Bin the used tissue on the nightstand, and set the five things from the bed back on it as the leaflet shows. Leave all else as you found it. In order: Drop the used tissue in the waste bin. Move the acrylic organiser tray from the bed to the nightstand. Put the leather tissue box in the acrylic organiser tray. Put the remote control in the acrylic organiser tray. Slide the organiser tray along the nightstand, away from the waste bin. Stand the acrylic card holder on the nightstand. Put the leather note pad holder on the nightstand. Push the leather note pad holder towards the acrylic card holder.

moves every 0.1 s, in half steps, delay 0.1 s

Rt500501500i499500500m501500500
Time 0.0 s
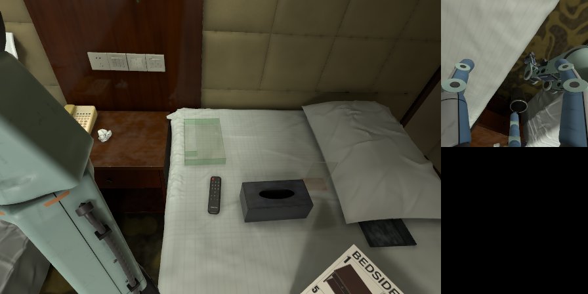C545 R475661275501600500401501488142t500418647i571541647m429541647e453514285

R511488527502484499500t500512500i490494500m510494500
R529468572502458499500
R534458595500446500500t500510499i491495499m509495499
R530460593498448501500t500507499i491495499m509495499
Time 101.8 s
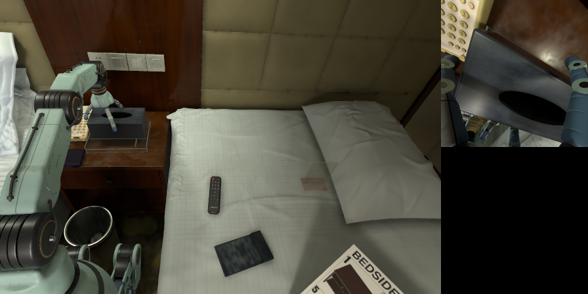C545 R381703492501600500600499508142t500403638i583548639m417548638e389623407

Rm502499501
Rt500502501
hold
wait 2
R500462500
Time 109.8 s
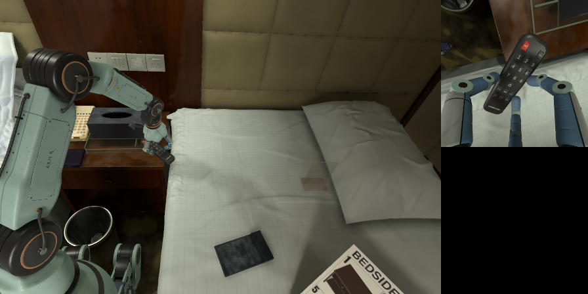C545 R440699449501598519554484583050t500463647i525518645m476518645e413577380

R382502540509456492500i496494498
R389504533509460492500
R399504523507464493500
R402506515507466493500
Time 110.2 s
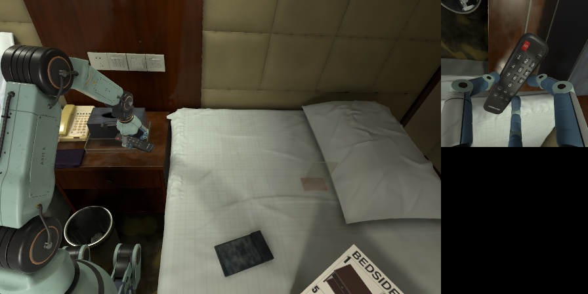C545 R415699458501597525523476594049t500463647i525518645m476518645e403577381

R400508512507464493500
R395514513507464490500
R418528522506474492500
R446540531504482496500
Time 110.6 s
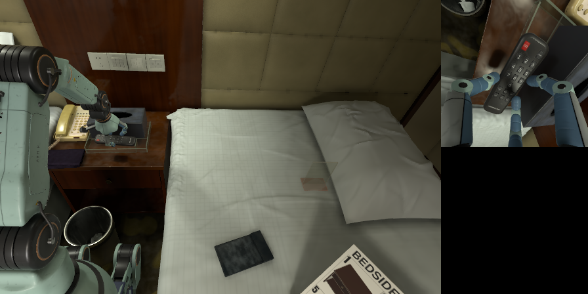C545 R392702461501596530497470595049t500463647i525518645m476518645e394580384

R476550535
R491550534
R497542523
R500532511
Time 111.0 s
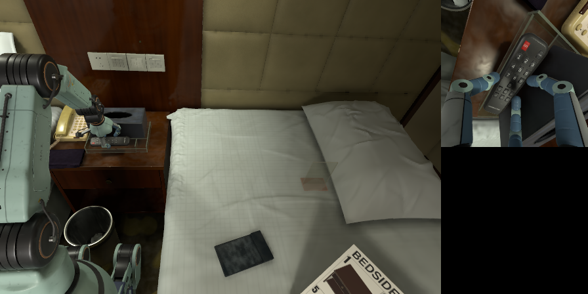C545 R387713468500595531491470595049t500463647i525518645m476518645e393589391

R501518504
Rt500508498i497496499m503495499
Rt500503500i499499500m501498500
Rt500499500i501500500m499501500
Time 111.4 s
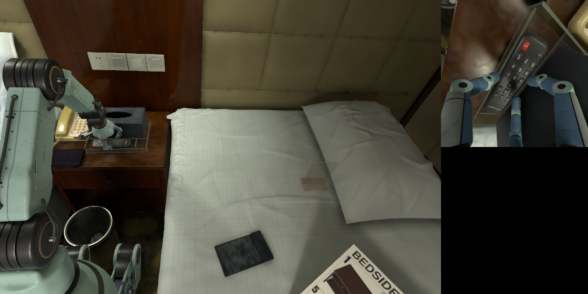C545 R387716469500595531491469595050t500463647i525518645m476518645e393591393

Rt500497500i503501500m497502500
Rt500495500i505502500m495503500
Rt500496500i508503501m490504501
Ri508502501m489503501
